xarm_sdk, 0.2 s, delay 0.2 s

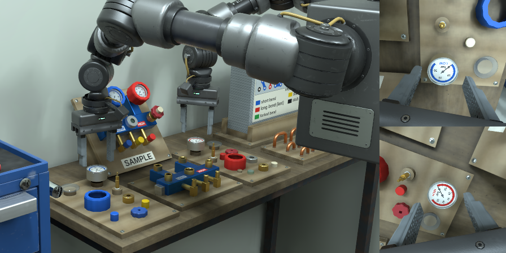R 586 -176 75, -1 0 -100, 91 40 0, 62. L 641 173 69, 0 0 -100, 32 95 0, 63. Base. Camera -340 1237 595, 53 -79 -29, -82 -57 4
right.set_servo_cartesian([585.7, -175.7, 75.4, -179.8, -0.2, 113.8])
right.set_gripper_position(479)
left.set_servo_cartesian([640.6, 172.5, 69.3, -179.8, 0.2, 161.1])
left.set_gripper_position(486)
base.move(0.0, 0.0, 0.0)

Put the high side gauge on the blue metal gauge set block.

right.set_servo_cartesian([586.0, -172.4, 69.5, -179.9, 0.0, 133.9])
left.set_servo_cartesian([640.5, 172.6, 69.4, -179.8, 0.2, 161.1])
base.move(0.1, 0.0, 0.0)
